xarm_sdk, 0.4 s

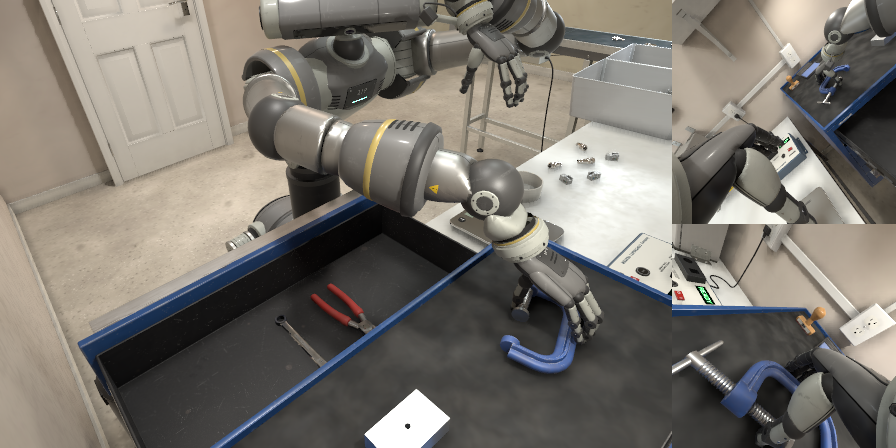R 862 -212 154, 0 0 -100, 94 34 0, 70, tips 12 0 105, 18 82 106, 3 82 106, -11 82 102, -23 79 90. L 580 17 325, 0 0 -100, -100 0 0, 81, tips 13 10 103, 18 -89 104, 3 -90 105, -11 -90 102, -24 -88 86. Camera 1017 -667 614, -65 49 -58, 64 77 -7
right.set_servo_cartesian([862.0, -211.7, 153.7, -179.8, 0.0, 109.7])
right.set_gripper_position(736)
right.move_thumb(12.4, -0.5, 104.9)
right.move_index(17.5, 82.0, 105.7)
right.move_middle(3.1, 81.9, 105.5)
right.move_ring(-10.6, 82.1, 102.1)
right.move_little(-23.5, 78.6, 90.4)
left.set_servo_cartesian([580.5, 16.5, 324.6, 180.0, 0.0, -90.0])
left.set_gripper_position(850)
left.move_thumb(12.6, 10.3, 103.3)
left.move_index(17.7, -89.0, 104.3)
left.move_middle(3.4, -89.5, 105.3)
left.move_ring(-10.5, -90.1, 102.1)
left.move_little(-23.6, -87.9, 85.7)

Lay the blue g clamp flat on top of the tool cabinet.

right.set_servo_cartesian([861.8, -211.4, 156.7, -179.8, 0.0, 109.7])
right.set_gripper_position(765)
right.move_thumb(12.4, -1.5, 104.9)
right.move_index(17.6, 83.9, 105.7)
right.move_middle(3.1, 82.9, 105.5)
right.move_ring(-10.6, 83.1, 102.1)
right.move_little(-23.5, 80.6, 89.4)
left.set_servo_cartesian([579.8, 16.6, 325.0, 180.0, 0.0, -90.0])
